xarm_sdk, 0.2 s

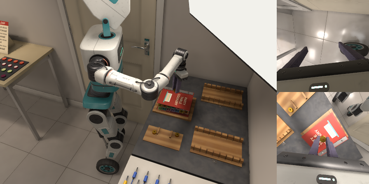R 498 -109 992, -1 0 -100, -49 87 0, 25. L -180 325 394, -34 0 -94, 94 3 -34, 128. Base. Camera 359 -1116 1860, -7 74 -67, 100 8 -2
right.set_servo_cartesian([497.9, -109.5, 992.1, 179.9, -0.6, -151.0])
right.set_gripper_position(165)
left.set_servo_cartesian([-180.3, 324.9, 393.7, -160.1, -0.7, 91.3])
left.set_gripper_position(850)
base.move(0.0, 0.0, 0.0)

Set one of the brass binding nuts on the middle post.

right.set_servo_cartesian([514.4, -60.6, 996.1, 180.0, 0.1, -143.3])
right.set_gripper_position(0)
left.set_servo_cartesian([-180.3, 324.8, 393.5, -160.1, -0.7, 91.3])
base.move(0.1, 0.0, 0.0)
